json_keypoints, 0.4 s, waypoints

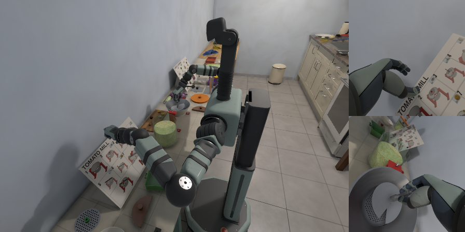R 416 -326 955, 3 7 -100, 59 80 8, 3, tips 13 29 104, 21 47 106, 5 44 105, -8 36 47. L 517 309 1093, 49 -14 -86, -83 22 -51, 44, tips 13 -11 104, 20 -68 105, 5 -68 105, -8 -34 55. Base. Camera 7 771 1629, 31 -76 -57, -94 -34 -5
{"right": {"points": [411.4, -334.9, 1074.1, 408.6, -335.7, 953.6, 422.4, -316.9, 955.4], "thumb": [12.9, 29.5, 104.3], "index": [20.8, 46.6, 105.8], "middle": [5.0, 44.2, 104.6], "ring": [-8.4, 36.0, 47.0]}, "left": {"points": [457.7, 325.6, 1196.6, 490.1, 316.6, 1077.0, 543.3, 302.2, 1109.7], "thumb": [12.8, -11.2, 104.2], "index": [19.6, -68.1, 105.0], "middle": [5.3, -67.6, 105.0], "ring": [-8.4, -33.9, 55.1]}, "base": [0.0, 0.0, 0.000]}

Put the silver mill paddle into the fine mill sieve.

{"right": {"points": [412.0, -334.5, 1063.4, 410.1, -333.9, 943.0, 421.3, -317.5, 944.6], "thumb": [15.9, 39.6, 101.2], "index": [18.6, 39.1, 102.8], "middle": [4.9, 42.3, 103.7], "ring": [-8.3, 36.1, 47.7]}, "left": {"points": [457.4, 325.6, 1196.8, 489.7, 316.5, 1077.2, 543.0, 302.1, 1109.8], "thumb": [12.9, -11.1, 104.2], "index": [19.5, -68.1, 105.0], "middle": [5.3, -68.2, 104.8], "ring": [-8.4, -33.9, 55.0]}, "base": [0.0, 0.1, 0.000]}
